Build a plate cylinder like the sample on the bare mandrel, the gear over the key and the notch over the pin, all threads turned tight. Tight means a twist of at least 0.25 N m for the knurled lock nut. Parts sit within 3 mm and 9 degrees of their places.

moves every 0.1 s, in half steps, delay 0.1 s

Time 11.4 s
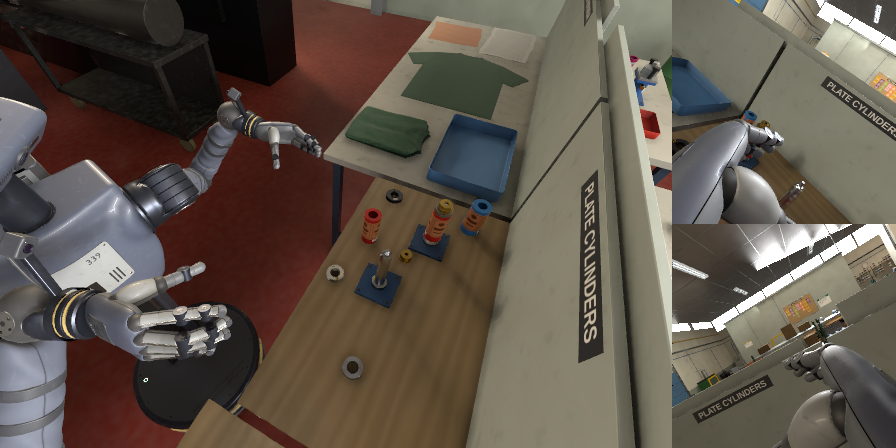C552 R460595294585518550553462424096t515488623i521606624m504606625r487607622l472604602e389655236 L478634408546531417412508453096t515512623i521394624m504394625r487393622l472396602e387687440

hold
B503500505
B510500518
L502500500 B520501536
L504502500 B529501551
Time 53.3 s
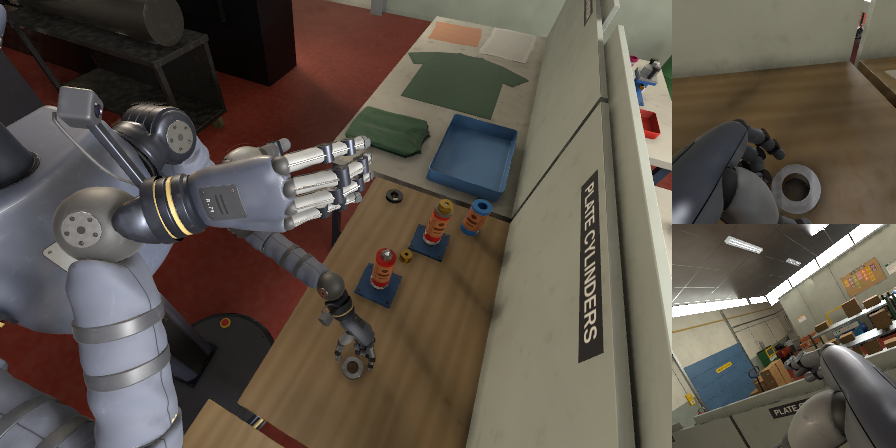C552 R496556319562518576576462447096t515488623i521606624m504606625r487607622l472604602e449616240 L517724305484584448404500529044t515494624i515413625m506457574r490460566l478461560e438676386

Lt500496500i500505500
L500500500t500496500i500505500
Lt500496500i500505500
Li500499500
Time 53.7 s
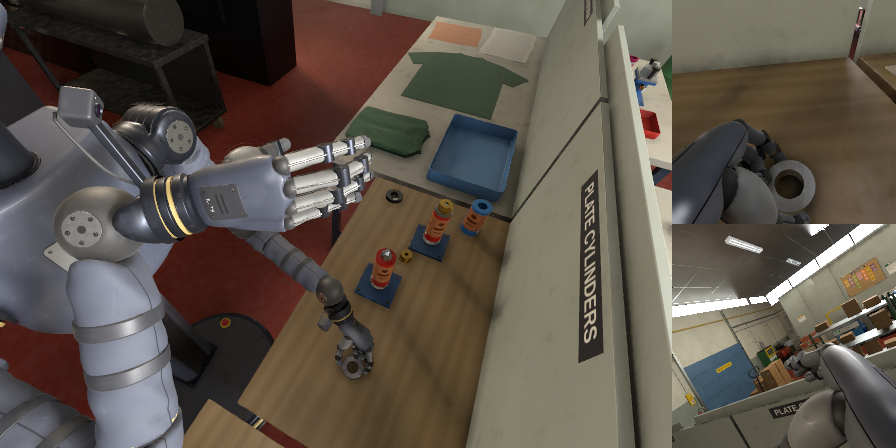C552 R496556319562518576576462447096t515488623i521606624m504606625r487607622l472604602e449616240 L516727304484584448404500529036t515489624i515419625m506457574r490460566l478461560e439676386

Lt500499500i500502500
Lt500495500i500506500m500500499r500500499l500500499
Lt501490499i501511499m500500497r500500497l501500497
Lt501489499i501512499
Lt501487499i501513499m500500497r500500497
Lm500500497r500500497l501500498
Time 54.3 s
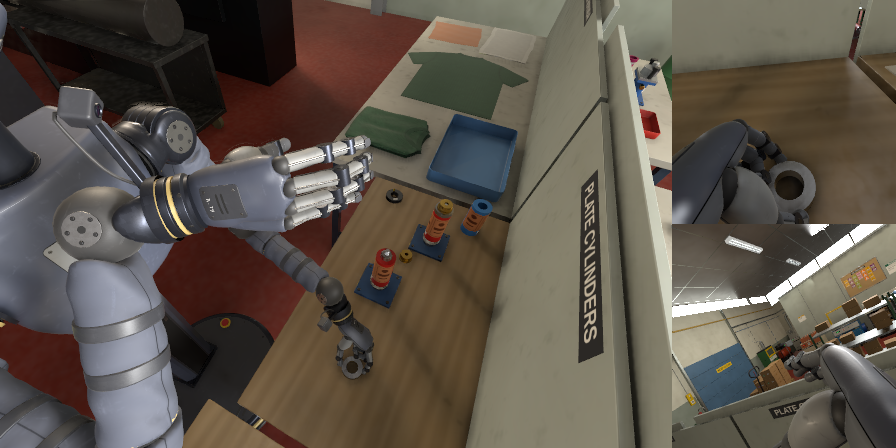C552 R496556319562518576576462447096t515488623i521606624m504606625r487607622l472604602e449616240 L516727304484584448404500529033t515487624i515421626m506457571r490460563l479461557e439676386

Li501512498m500500497l501500498
L500496500m500500497r500500497l500500498
L502474506500498500500m500500497r500500497l500500498
L504446514500494498500
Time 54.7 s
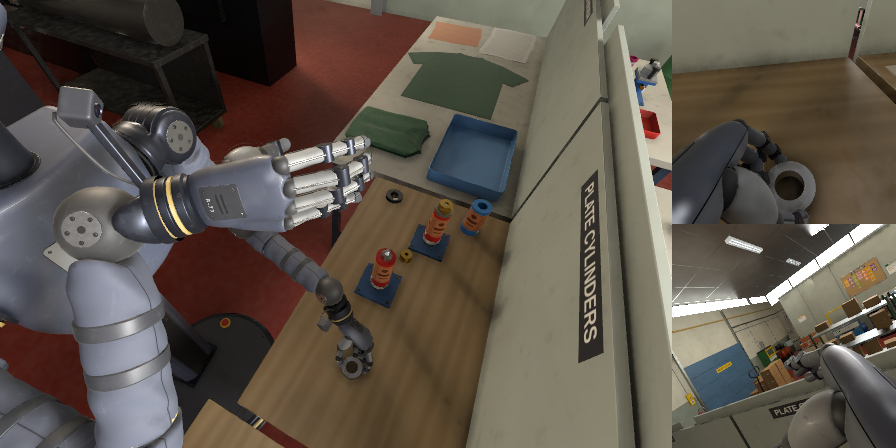C552 R496556319562518576576462447096t515488623i521606624m504606625r487607622l472604602e449616240 L516726304484584448404499528033t515487625i515422625m506456568r490460560l479460555e439676386

L511426532500490498500m500500497r500499497l500499498
L513418552500488500500
L522418567500488500500
L524426575500488500500m500499498r499499499l500499498
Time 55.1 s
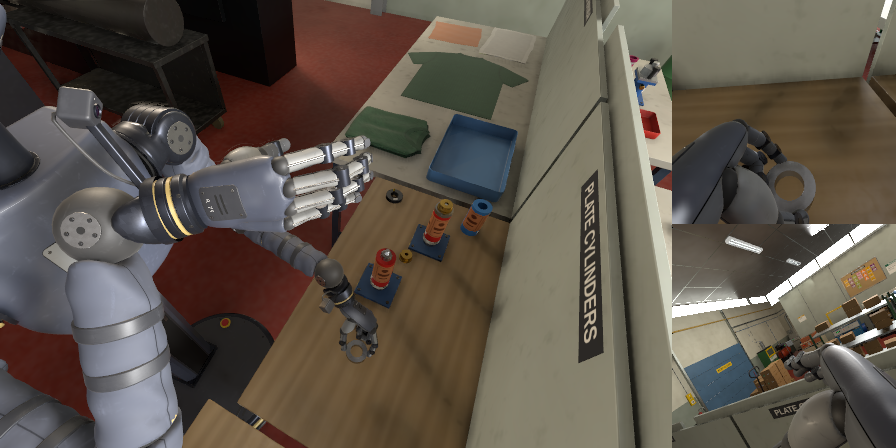C552 R496556319562518576576462447096t515488623i521606624m504606625r487607622l472604602e449616240 L519710312489584447402501521033t515487625i515422625m506456565r490459557l479460553e436676391

L526430579500488500500
L526430579500488502500
L526430577500488502500r500499499
L526430577500486500500
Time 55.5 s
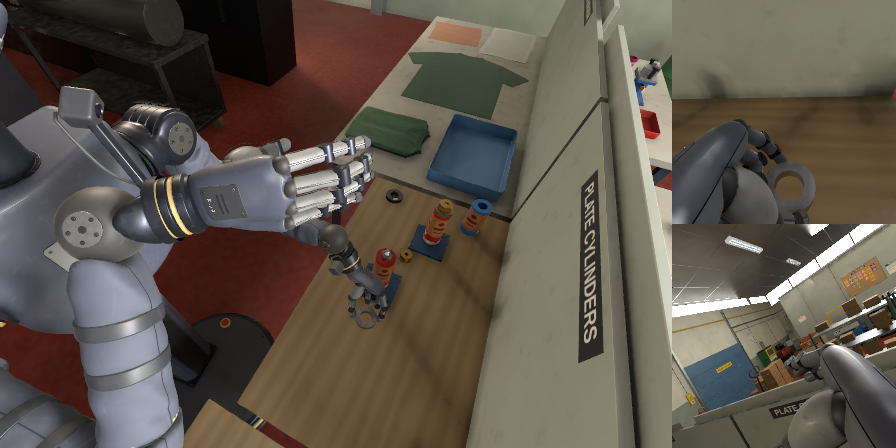C552 R496556319562518576576462447096t515488623i521606624m504606625r487607622l472604602e449616240 L525695329494584446401500512033t515487625i515422625m506455563r490458557l478459551e437673401

L526428575500484500500
L524426573500482500500
L526428575500480500500
L528434577500478500500
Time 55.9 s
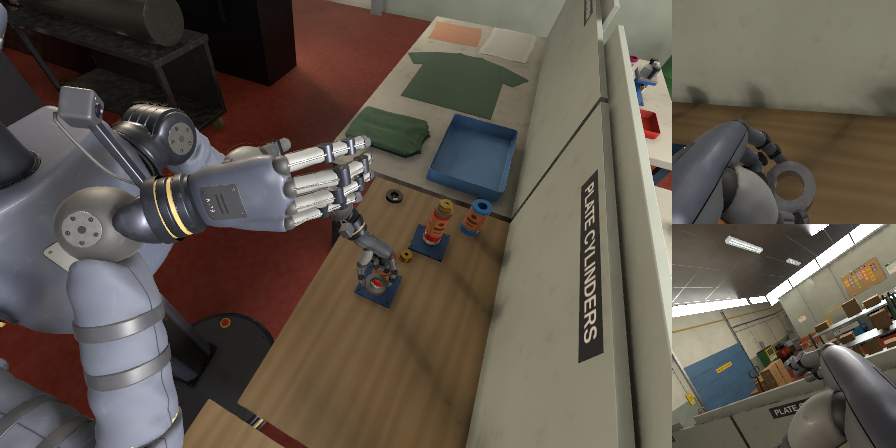C552 R496556319562518576576462447096t515488623i521606624m504606625r487607622l472604602e449616240 L530680346501584446400500499033t515487625i515422625m506455563r490458556l478459551e440670409

L530454583500476500500
L530476583500476500500
L524498565500478500500
L513510540500482500500
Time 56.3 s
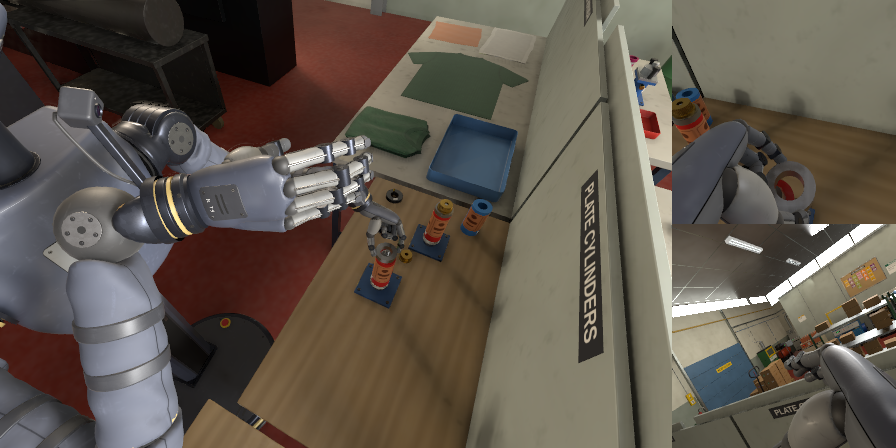C552 R496556319562518576576462447096t515488623i521606624m504606625r487607622l472604602e449616240 L537671363510584446402500481033t515487625i515422625m506455563r490458556l478459551e442666415

L504524516
L500530504
L498522500502498500500
hold
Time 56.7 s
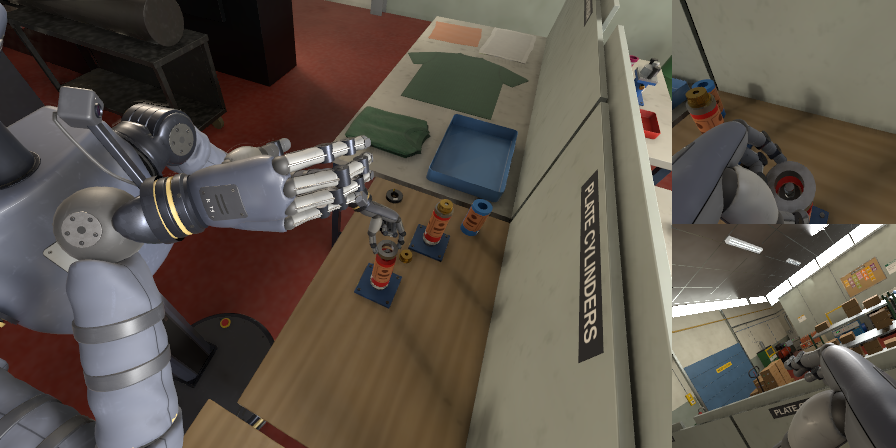C552 R496556319562518576576462447096t515488623i521606624m504606625r487607622l472604602e449616240 L538677367513584447403500476033t515487625i515422625m506455563r490458556l478459551e439667414

hold
L500498498
L500500498
L502506500
L502514500498500500500
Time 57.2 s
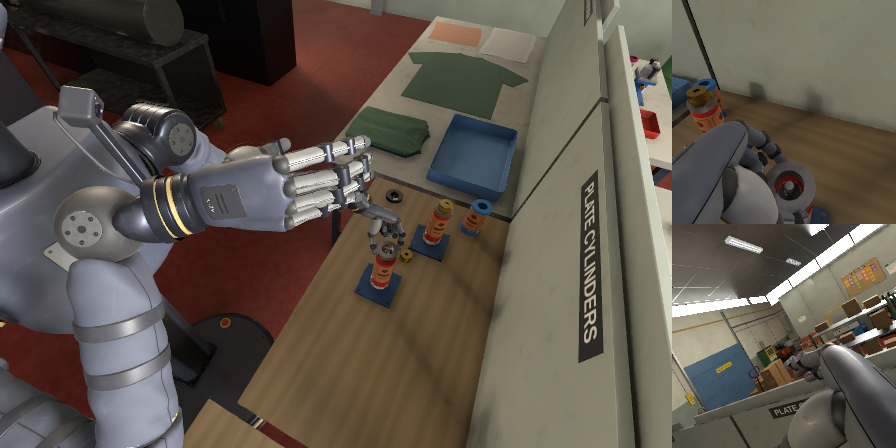C552 R496556319562518576576462447096t515488623i521606624m504606625r487607622l472604602e449616240 L539677367514584448403500475033t515487625i515422625m506455563r490458556l478459551e439668414

L502518500
L500518500
L500518500
L500516498
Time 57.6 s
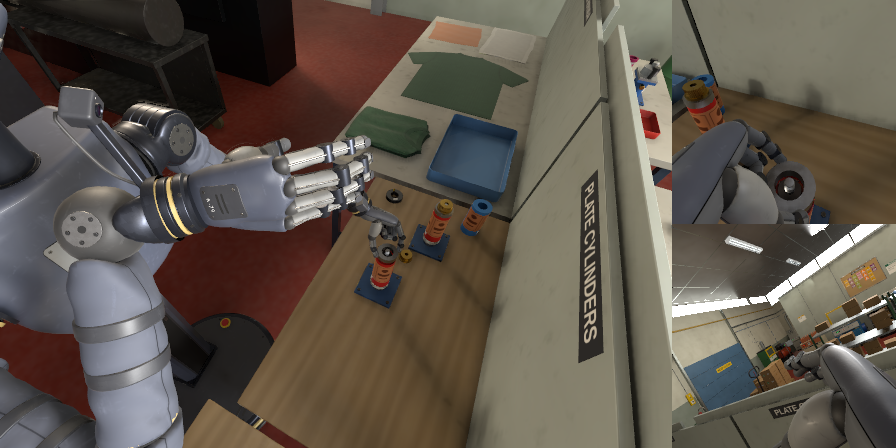C552 R496556319562518576576462447096t515488623i521606624m504606625r487607622l472604602e449616240 L539681367514584447403500475033t515487625i515422625m506455563r490458556l478459551e437668413

L500510500
hold
hold
hold
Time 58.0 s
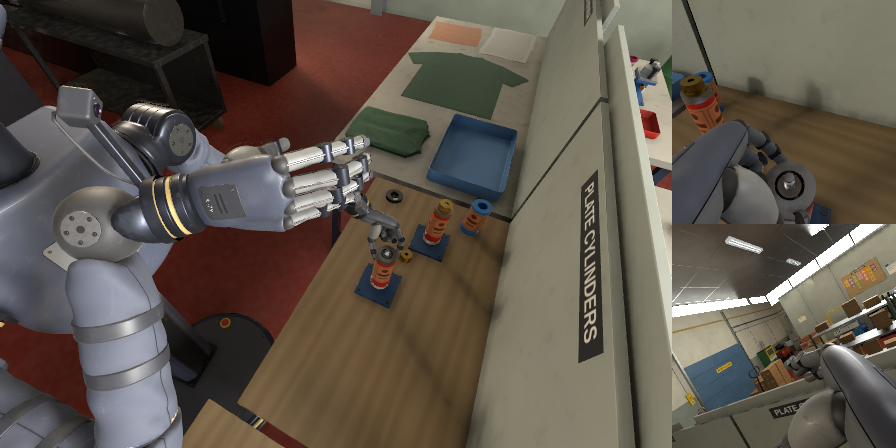C552 R496556319562518576576462447096t515488623i521606624m504606625r487607622l472604602e449616240 L539683367514584447403500475033t516487625i515422625m506455563r490458556l478459551e437669413

L500502498t500493500i501506500
Lt499500500i500500501
Lt500501500i500498500
L498498502t500503500i500497500
L496476514t500504500i500497499
L493452526t500507500i500492500m500501503r500501502l500501501
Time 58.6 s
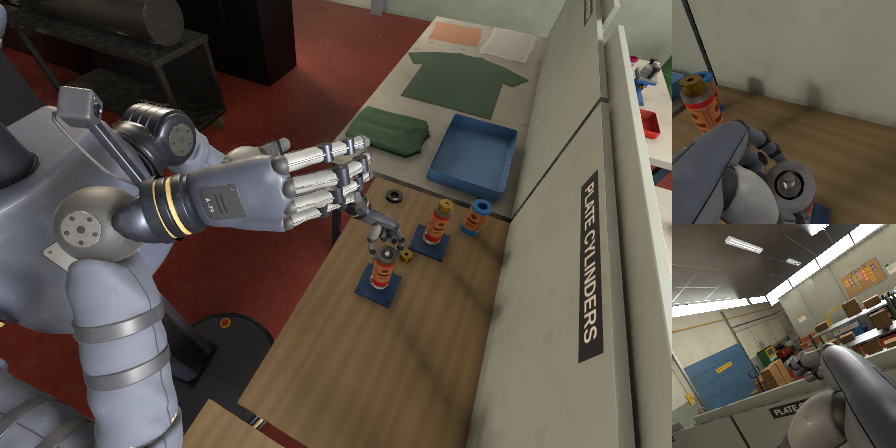C552 R496556319562518576576462447096t515488623i521606624m504606625r487607622l472604602e449616240 L539683367514584447403500475037t515489625i515419626m506455563r490458556l478459551e437669413

L491444532t500512500i500487500m500500506r500503503l500502505
L491450528m500500506r500501506
L496470516m500500506r500501504
L500490506t500501500i500498500m500500505r500500503
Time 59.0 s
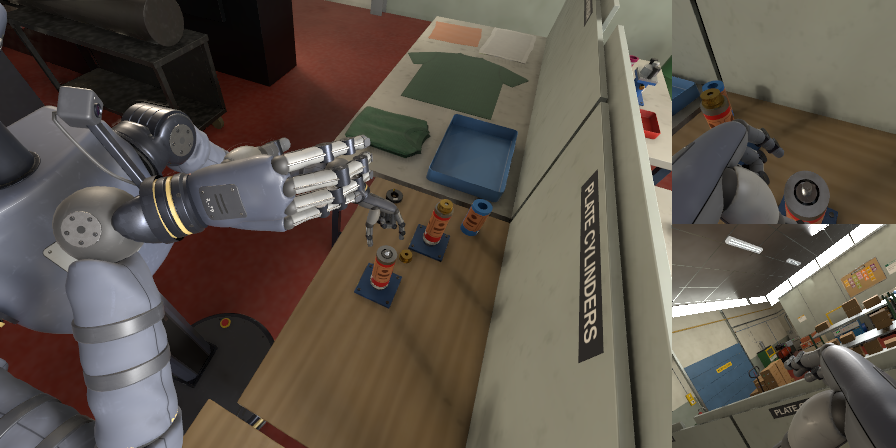C552 R496556319562518576576462447096t515488623i521606624m504606625r487607622l472604602e449616240 L537673373514584447403500475054t515500625i515407626m506456568r490460559l478461555e438666418

Lm500501504r500500502l501500502
Lm500500503r500500502
Lr500500502
Lt500501500i501498500m500500505r500500502l500500502
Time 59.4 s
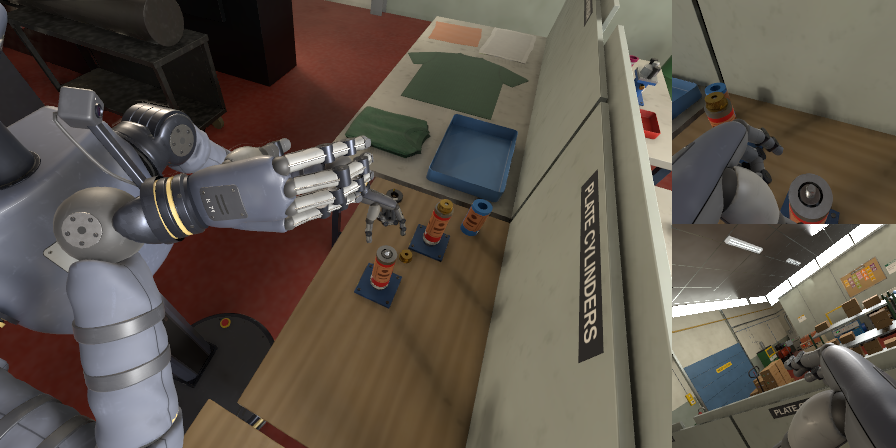C552 R496556319562518576576462447096t515488623i521606624m504606625r487607622l472604602e449616240 L537671374514584447403500475056t515501625i515405626m506457573r490460563l479461557e438665419

Lt500505500i504495500m499498521
Lt500508499i506492499m498478542r500500502l500500502
Lt500509498i506493499m500445544
Li505494499m501446529
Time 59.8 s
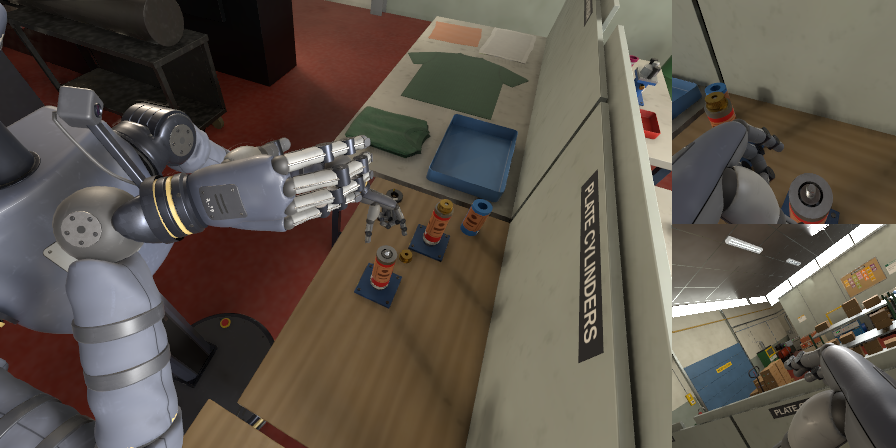C552 R496556319562518576576462447096t515488623i521606624m504606625r487607622l472604602e449616240 L537671374514584447403500475064t515506625i519400625m505454597r490460565l478461559e438665419

Lm502463510
Lm501482500
hold
hold
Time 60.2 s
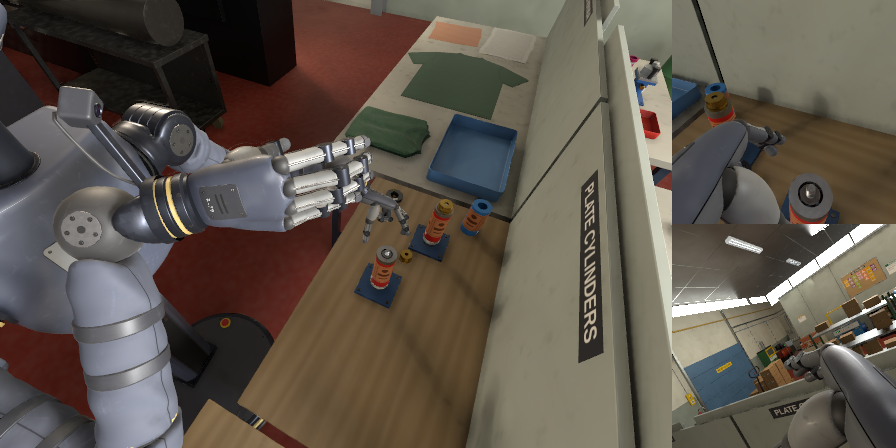C552 R496556319562518576576462447096t515488623i521606624m504606625r487607622l472604602e449616240 L537671374514584447403500475096t515512623i524394624m506399626r490460566l478461560e438665419

hold
hold
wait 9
L502502502506510500500t500490501i500505501m500505500
L508506506512518502500t500483501i500512501m500512500
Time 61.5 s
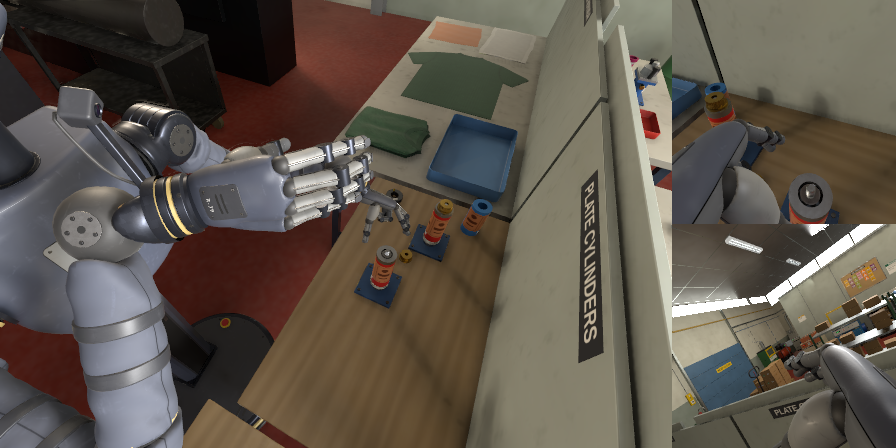C552 R496556319562518576576462447096t515488623i521606624m504606625r487607622l472604602e449616240 L537672374513584447403500476096t515512623i524394624m506394625r490460566l478461560e438665419

L520520513516524504500t500484501i500513501m500512500
L531536519520530503500t500494500i500512500m500512500
L537552523522532501500t500497500i501500500m500501500
L541560527522532499500t500491500i500502500m500503500r500500499l501500499
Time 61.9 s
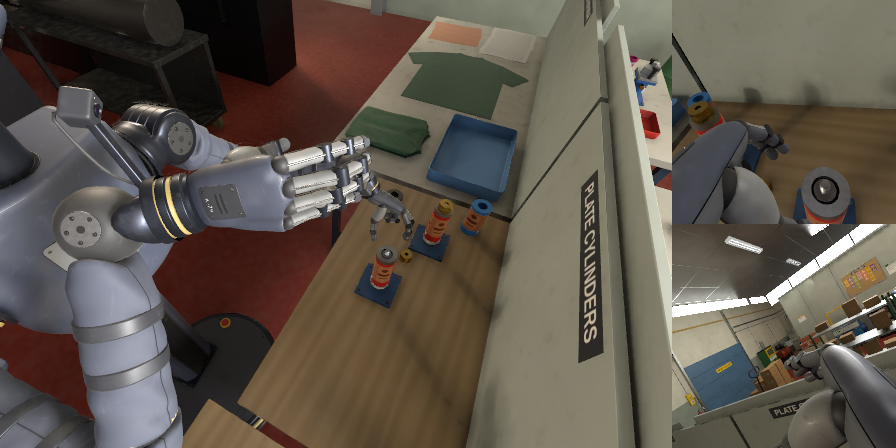C552 R496556319562518576576462447096t515488623i521606624m504606625r487607622l472604602e449616240 L542677377502590457400500496072t515496624i524410626m506408625r490460566l478461560e444660423

L545566527520530497500t500497500i500503500m500504500r500499500l501500500
L547568527520530495500t500499500i500504500r500500501
L545570527522532495500i500504500m500504500r500500501
L545570529522532495500t500496500i500501500m500501500r500500499
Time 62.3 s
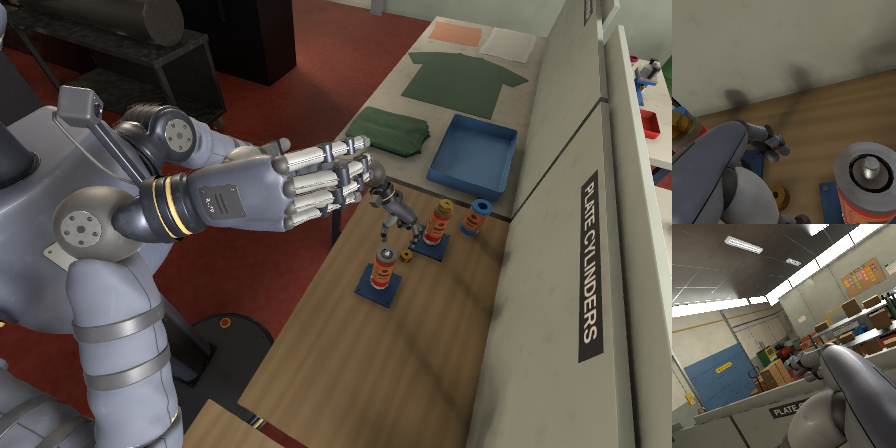C552 R496556319563518576576462447096t515488623i521606624m504606625r487607622l472604602e449616240 L551692384495596472402500519065t515492624i524412626m506412625r490460566l479461560e452656423

L545566529522530493500t500501500i500502500m500501500r500500499
L543560527522530491500t500501500m500501500
L537552521520532489500
L528544517518530490500
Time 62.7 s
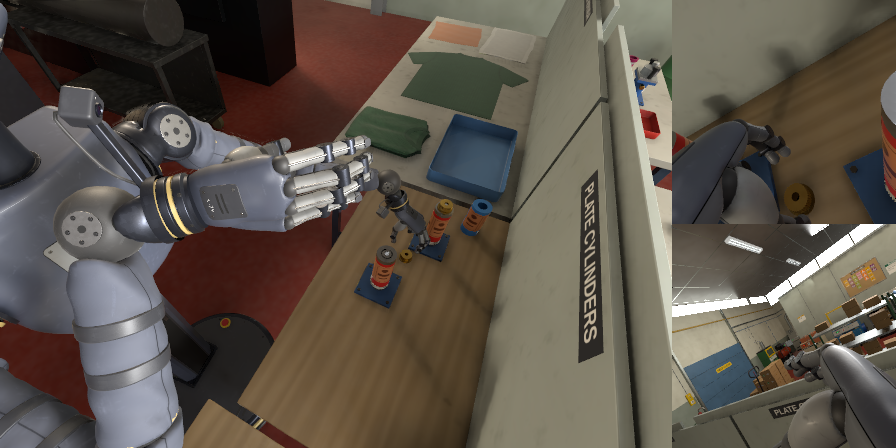C552 R496556319563518576576462447096t515488623i521606624m504606625r487607622l472604602e449616240 L561706390494599489409499542064t515492624i524414626m506413625r490460566l479461560e463652417

L516530512516524490500
L508516506512518492500
L502506502508510496500
hold
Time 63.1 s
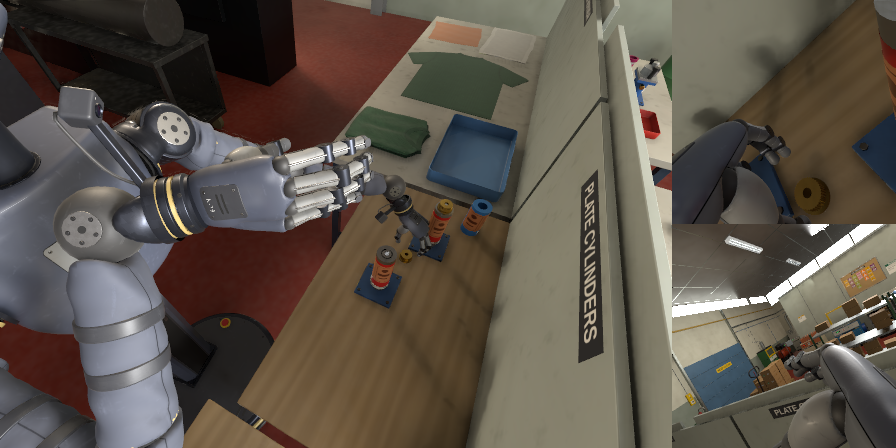C552 R496556319562518576576462447096t515488623i521606624m504606625r487607622l472604602e449616240 L564712393500600499417500556064t515492624i524414626m506414625r490460566l479461560e468650412

hold
hold
hold
L500518500t500495500i500504500m500505500
L500536500
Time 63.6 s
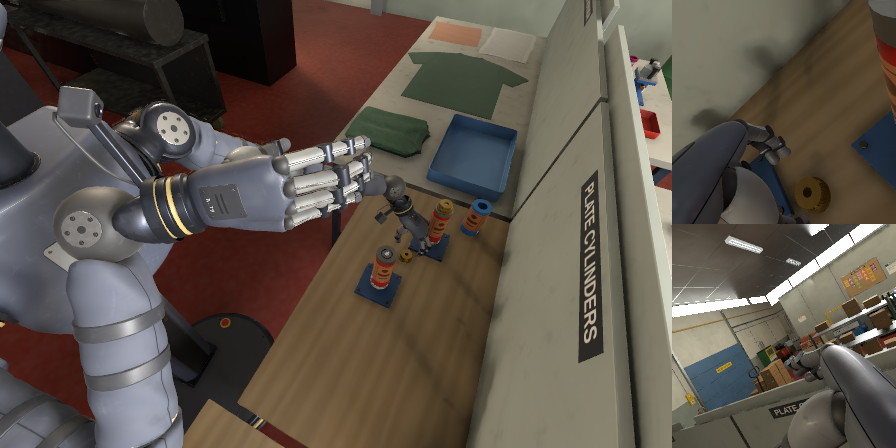C552 R496556319562518576576462447096t515488623i521606624m504606625r487607622l472604602e449616240 L564712393500600500417500556064t515492624i524414626m506414625r490460566l479461560e468650412

L500544500t500495500i500504500m500505500
L500544500t500495500i500505500m500505500
L500542500t500496500i500505500m500505500
L500536500t500496500i500505500m500505500
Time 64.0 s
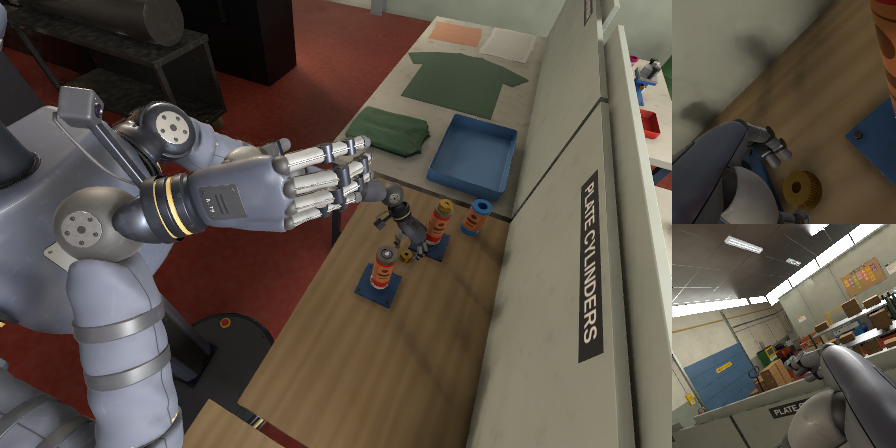C552 R496556319562518576576462447096t515488623i521606624m504606625r487607622l472604602e449616240 L564721393500600500417500556053t515487624i524419626m506420625r490460566l479461560e470651408

L500520500t500496500i500505500m500505500
Lt500496500i500506500m500505500
Lt500496500i500506500m500505500
Lt500496500i500506500m500505500
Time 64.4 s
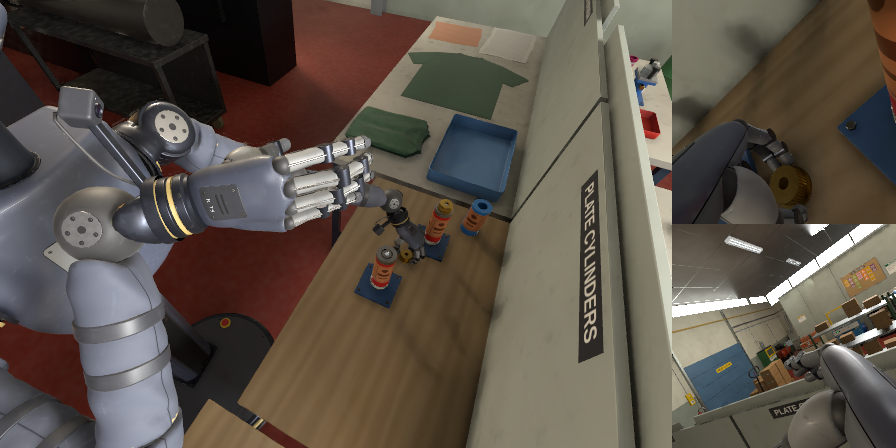C552 R496556319562518576576462447096t515488623i521606624m504606625r487607622l472604602e449616240 L564726393500600500417500556040t515481624i524427626m506427625r490460566l479461560e472651405

Lt500496500i500506500m500505500
Lt500496500i500506500m501500500
Lt500498500i500502500m500501500
Lt500492499i499504499m500504499r500500499l500500499
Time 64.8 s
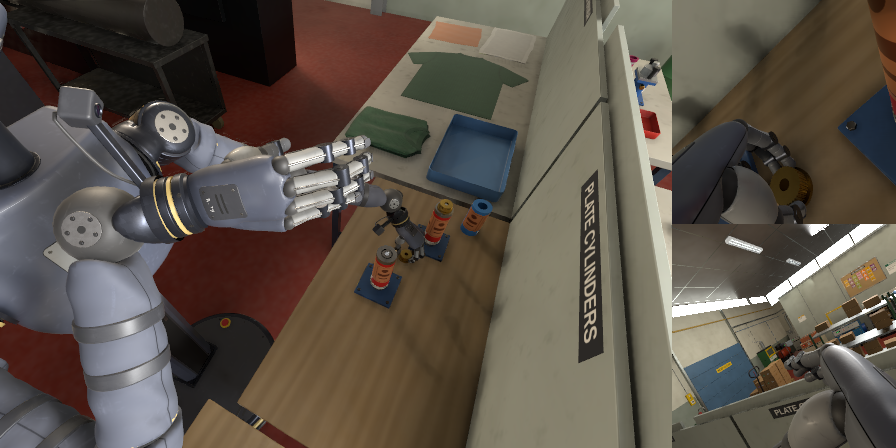C552 R496556319562518576576462447096t515488623i521606624m504606625r487607622l472604602e449616240 L564726393500600500417500556033t515479625i524432626m506429626r490460566l479461560e472651405

Lt501489498i499505498m499506498r500500497l500500497
hold
Lt501488497i499507498m500507498r500500497l501500497
Lr500500497l501499498
L500494498l501499498
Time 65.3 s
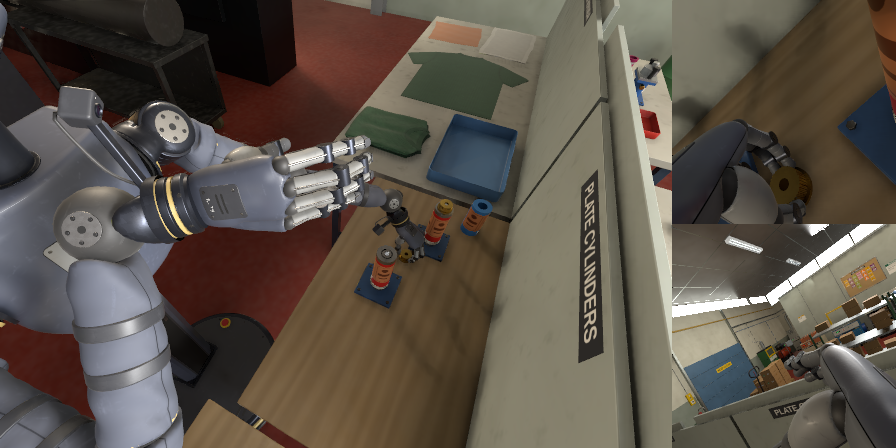C552 R496556319562518576576462447096t515488623i521606624m504606625r487607622l472604602e449616240 L564726393500600500417500556031t516477624i524432625m506431625r490460563l479461557e472651405

L500468494500494498500t500487498i499507499r500500497l500500498
L500438488500486498500m500507498l500500498
L495410476498482500500t501486497i499508498r500499497l500500498
L493396466498480500500t501484497m500508498l500499498
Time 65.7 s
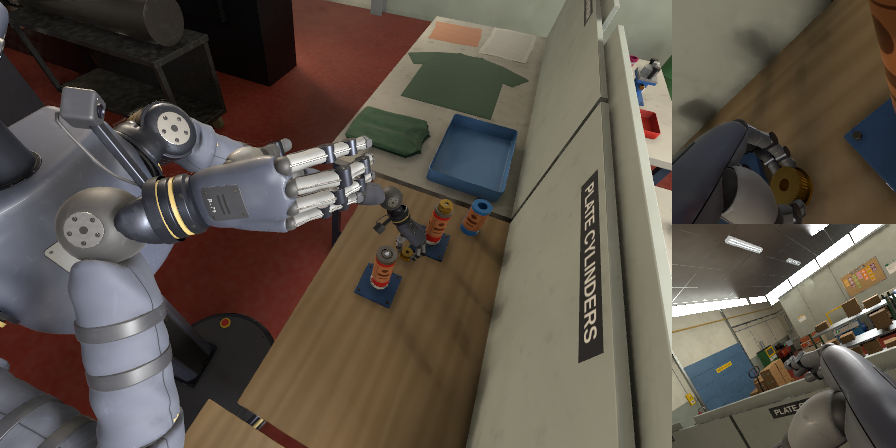C552 R496556319562518576576462447096t515488623i521606624m504606625r487607622l472604602e449616240 L564720392500600500415500552031t515478624i524433626m506431625r491460559l479460554e468652409

L491394462500480500500t501483496i499509498m500509497
L489396458500480500500i499508498r499499498l500499499
L485396458500480500500l500499499
L479398457498478502500r499499499
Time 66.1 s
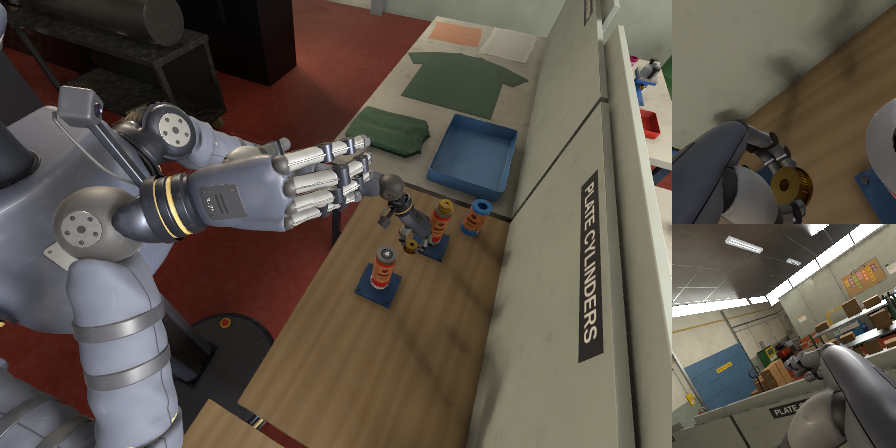C552 R496556319562518576576462447096t515488623i521606624m504606625r487607622l472604602e449616240 L562698384501600500408500539030t515478625i524433626m506431626r490459557l479459552e464652416

L467402457498474502500
L453410455500472500500
L433428454500470500500
L421450454498466500500
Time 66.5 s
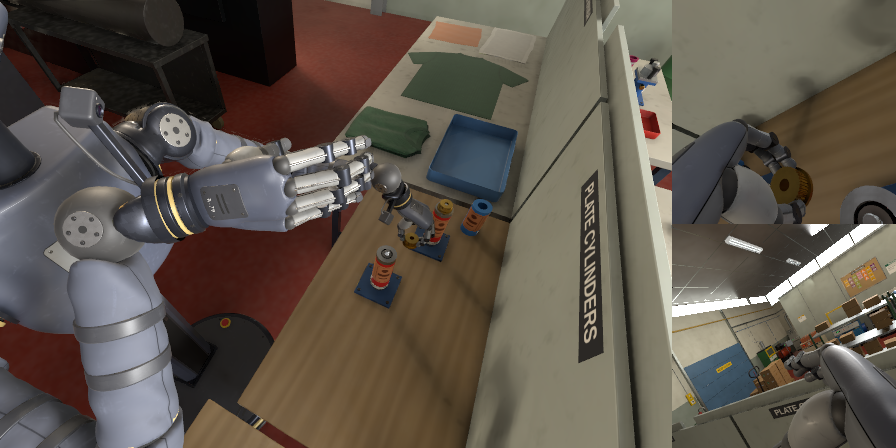C552 R496556319562518576576462447096t515488623i521606624m504606625r487607622l472604602e449616240 L556677375500600500402500521030t515478624i524433626m506431626r490458556l478458551e464651417

L425478462500468502500
L439498472500472502500
L466510483500480502500
L486514492500490502500
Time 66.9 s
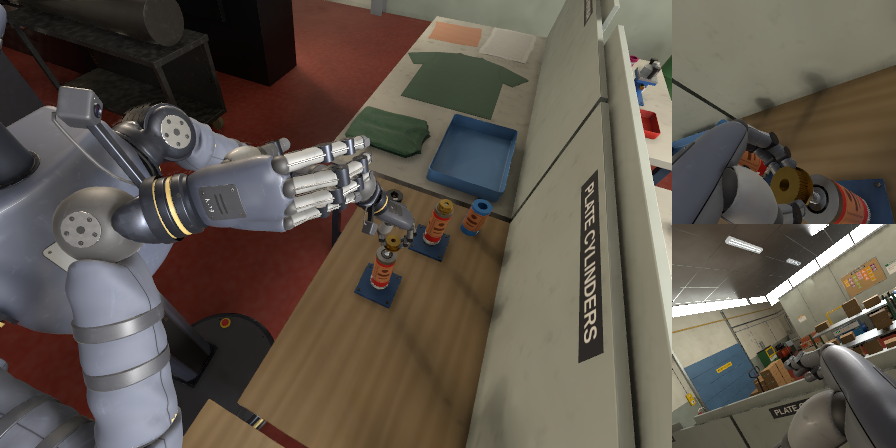C552 R496556319562518576576462447096t515488623i521606624m504606625r487607622l472604602e449616240 L540671367501600500400501498030t515478624i524433626m506431626r490458556l478458551e460656415

L498510498500496502500
L500504500
hold
L498498498
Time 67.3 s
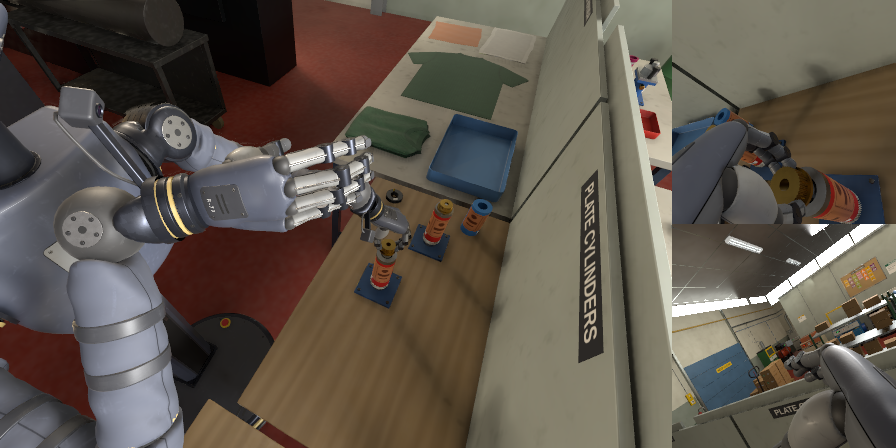C552 R496556319562518576576462447096t515488623i521606624m504606625r487607622l472604602e449616240 L539673366500600500400500492030t515478624i524433626m506431626r490458556l478458551e459657414

hold
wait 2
L498498498
hold
hold
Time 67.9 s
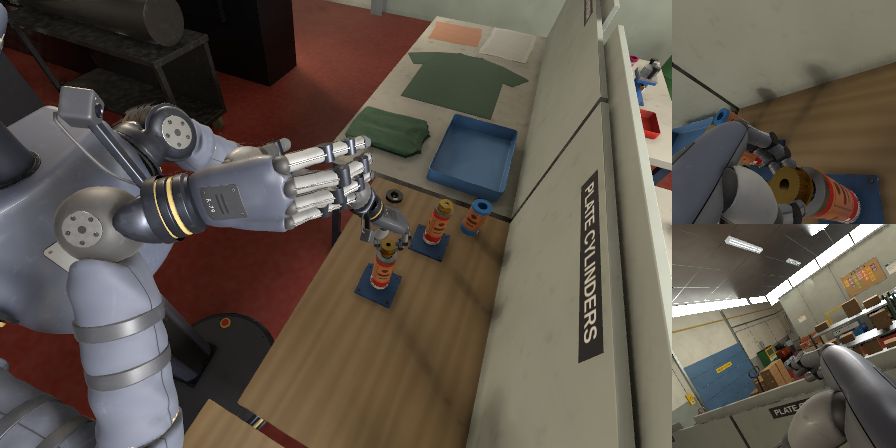C552 R496556319562518576576462447096t515488623i521606624m504606625r487607622l472604602e449616240 L539673366500600500400500493030t515478625i524433626m506431626r490458556l478458551e459657414

Lt502483496r500499499
hold
L500502500
L502508500
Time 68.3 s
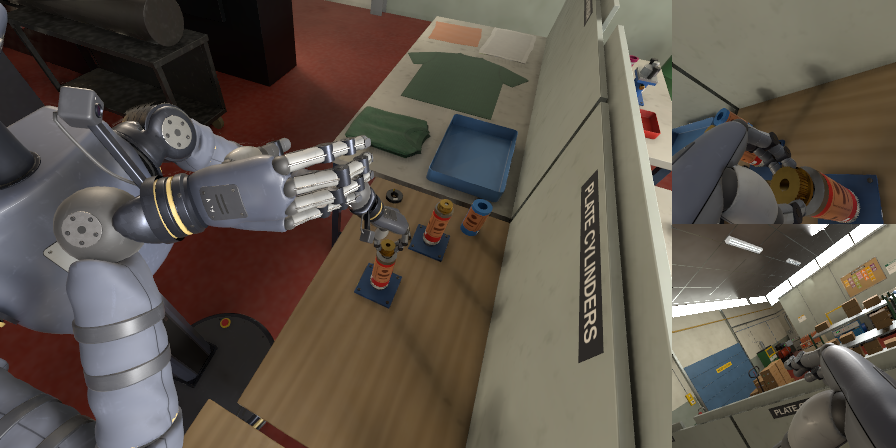C552 R496556319562518576576462447096t515488623i521606624m504606625r487607622l472604602e449616240 L538673366500600500400500493030t516478625i524433626m506431625r490457556l478458551e459657414

L504514500
L502516498
L500516498
hold
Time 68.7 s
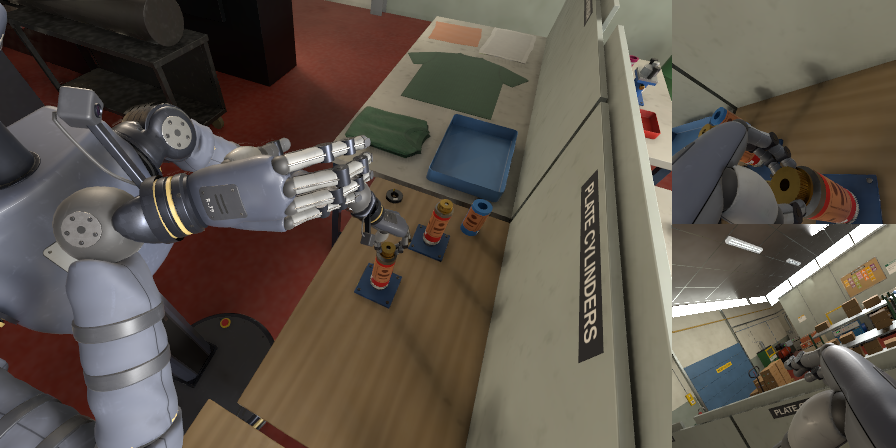C552 R496556319562518576576462447096t515488623i521606624m504606625r487607622l472604602e449616240 L539676366500600500400500493030t516478625i524433626m506431625r490457556l478458551e458658414

hold
hold
hold
L498500500500522500500
L498500500500546500500
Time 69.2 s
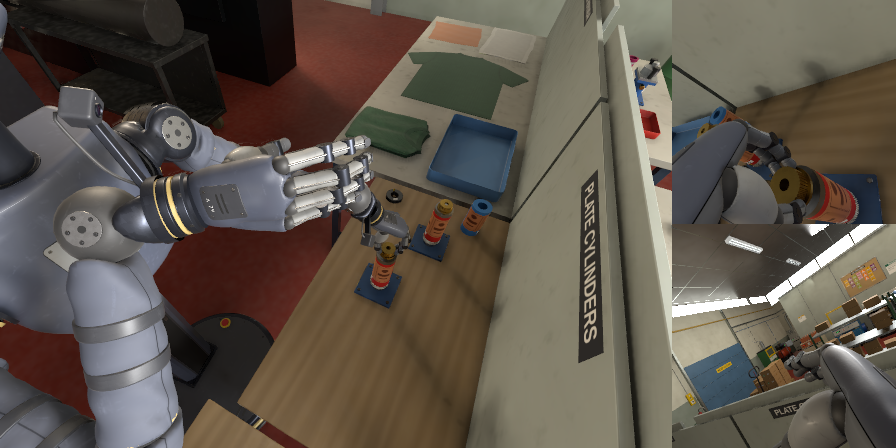C552 R496556319562518576576462447096t515488623i521606624m504606625r487607622l472604602e449616240 L539677366500600500400500494030t516477624i524433626m506431625r490457556l478458551e458658414

L498500500500570500500
L498500500498588500500
L500500500498598500500
L500500498500600500500
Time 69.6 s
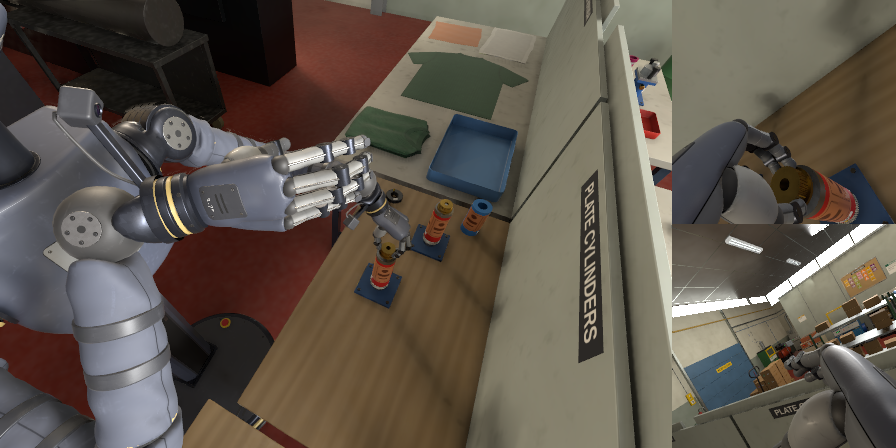C552 R496556319562518576576462447096t515488623i521606624m504606625r487607622l472604602e449616240 L539677366500600500413500548030t517477624i524433626m506431625r490457556l478458551e457652423

L500500498500600500500e532472499
L500500500498600500500
L502500498498600500500
L502500498498592500500t498483496m500507498
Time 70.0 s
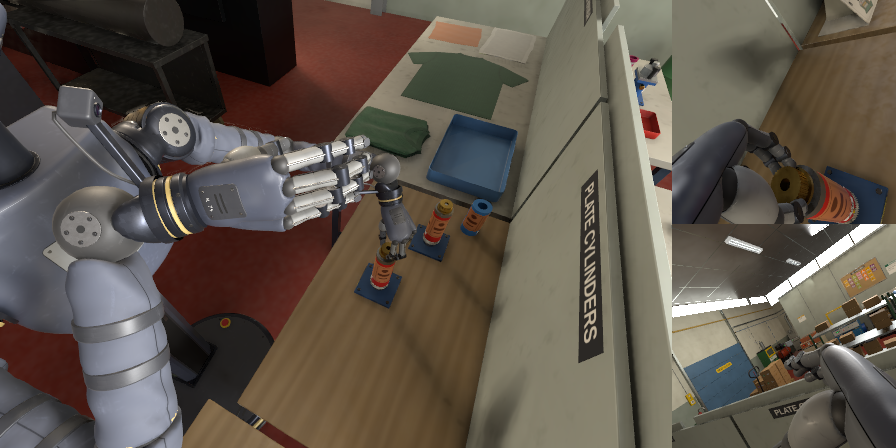C552 R496556319563518576576462447096t515488623i521606624m504606625r487607622l472604602e449616240 L539677366500600500468500595030t518477625i524433626m506432625r490457556l478458551e464645424

L500500498498558500500
L500500498500522500500
hold
hold
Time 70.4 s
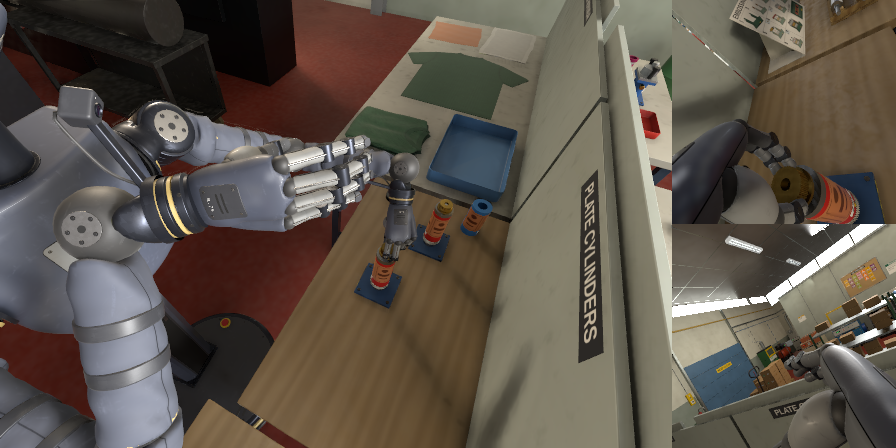C552 R496556319562518576576462447096t515488623i521606624m504606625r487607622l472604602e449616240 L539677366500600499503501600030t518478625i524433626m506432625r490457556l478458551e472642419

Lt497487497i499506498m500505498
L502502498t499496499i500502499m500502499
Lt500501500i500499500m500499500
Lt500502500i500498500m500498500
Lt500503500i500496500m500496500
Lt500503500i500496500m500495500
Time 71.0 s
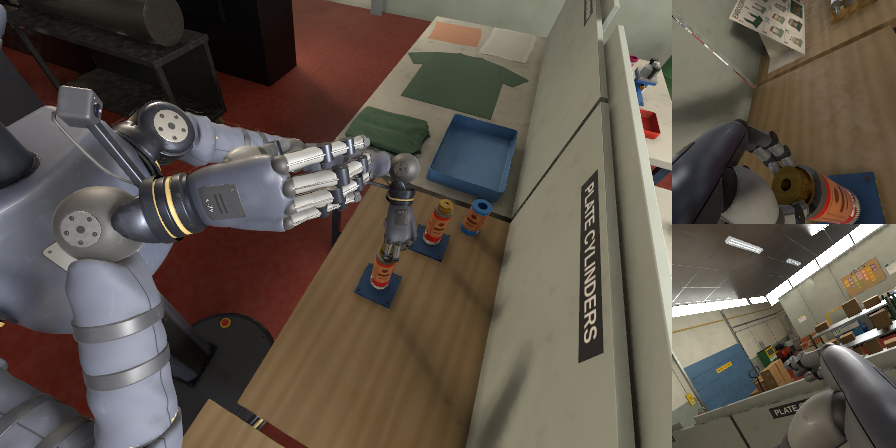C552 R496556319562518576576462447096t515488623i521606624m504606625r487607622l472604602e449616240 L539677366500600500503500600035t518480625i525431625m506431625r490457556l478458551e472642418

Lt499511500i500487500m500488500r500500503l500501501
Lt498516500i499481500m500482500r500501503l501502505
Lt498512500i499484500r500502507l500501504
L498500502i499492500m500492500r500501504l500501503
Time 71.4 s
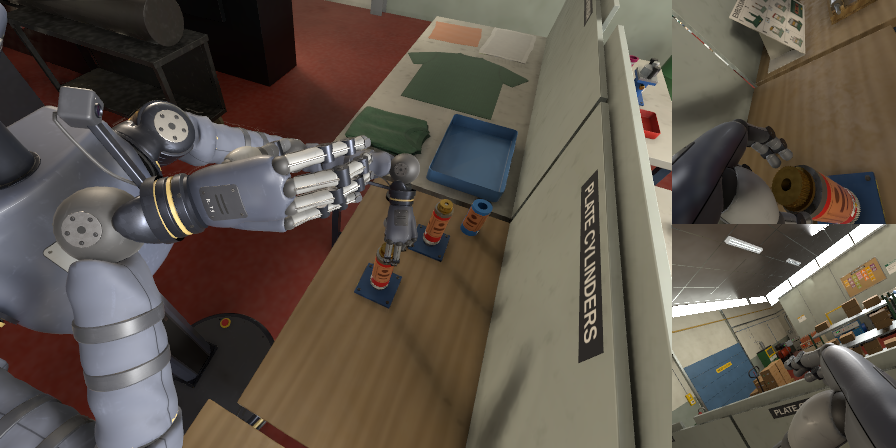C552 R496556319562518576576462447096t515488623i521606624m504606625r487607622l472604602e449616240 L539677366500600500503500600063t516493625i524415626m506415625r490458559l479460554e472642418

L498500516l500500502
L493502530r500500502
L471502539l501500502
L453500541r500500502
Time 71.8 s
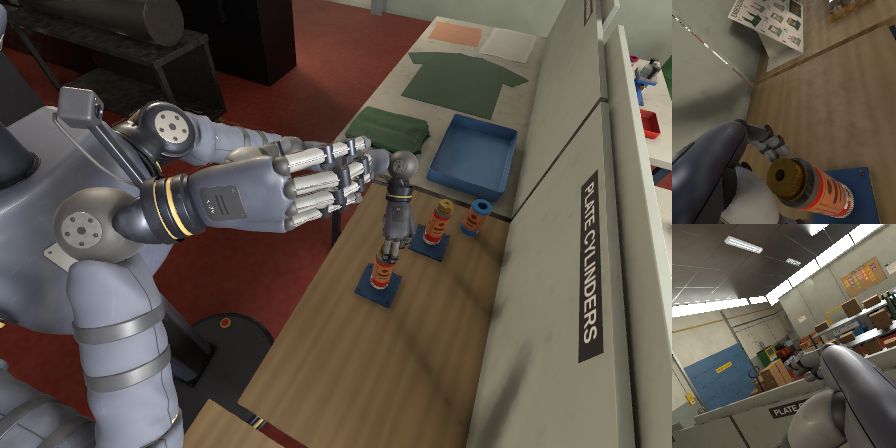C552 R496556319562518576576462447096t515488623i521606624m504606625r487607622l472604602e449616240 L538678370500600500503500600070t515496625i524411626m506411625r490459563l478460557e471641420

L463500547r500500502l500500502
L491500552r500500502
L529502545m500508500
L559502532m498510500r500501501
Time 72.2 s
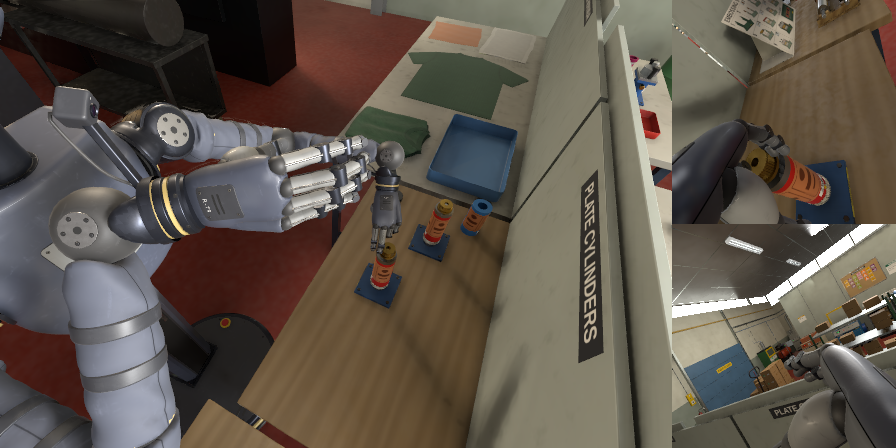C552 R495556318562518576576462447096t515488623i521606624m504606625r487607622l472604602e449616240 L532677379499600500504500600074t515496625i524411626m510403625r490459565l478460559e464641429

L578502506500498498500m494510500l501501501
L579504476m492505500
L551510449m495498500
R506502490 L514508438i500492499m498496500
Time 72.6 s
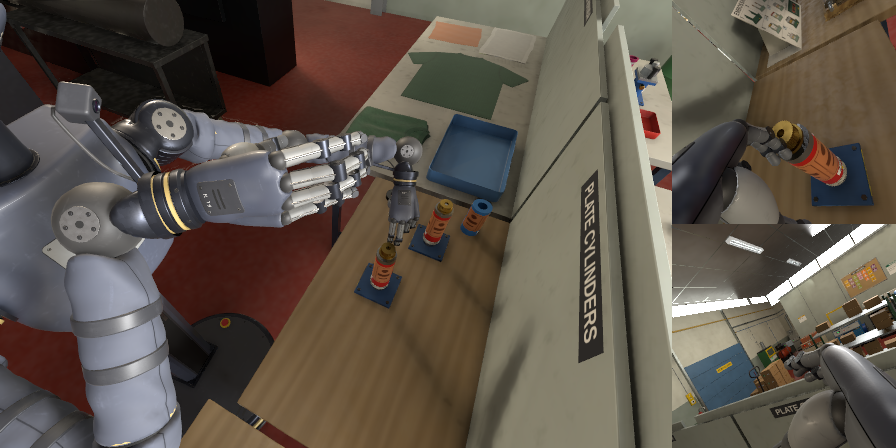C552 R496556320562518576576462447096t515488623i521606624m504606625r487607622l472604602e450616240 L545677381500600498504502600063t515496625i524420626m506416625r490460566l479461560e473638421

L470504443i501487499m501495500
L435502462i503484499
R488496502 L420500496i503490499
L433498524i503496500
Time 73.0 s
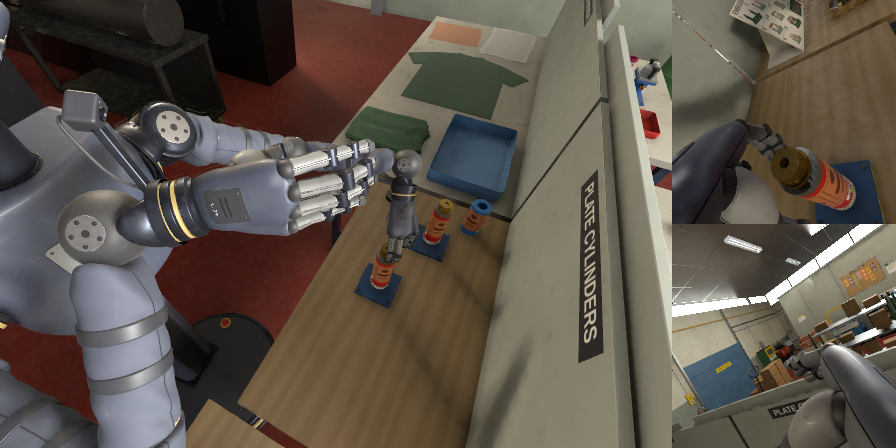C552 R496557318562518576576462447096t515488623i521606624m504606625r487607622l472604602e449617240 L539678371500600500503500600072t516496625i523407625m506411625r490460566l479461560e472641420

R500500506 L463502541i501502501
R506502502 L497504550i500505501
L531502543m499506500
L559502532i499503500m497509500
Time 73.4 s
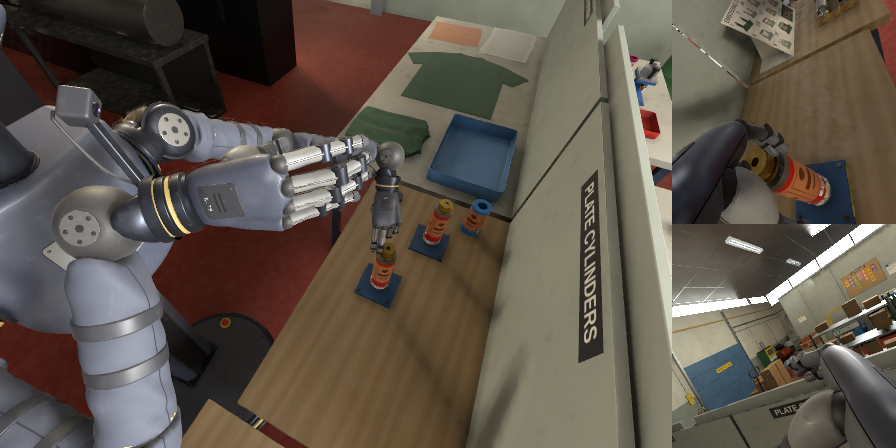C552 R496556319562518576576462447096t515488623i521606624m504606625r487607622l472604602e449616240 L532678379500600499504501600075t515496625i524409625m511404625r490460566l479461560e464641428

L576502504i500501500m494509500
L581504476m491505501
L555510451
L516508438m498497501
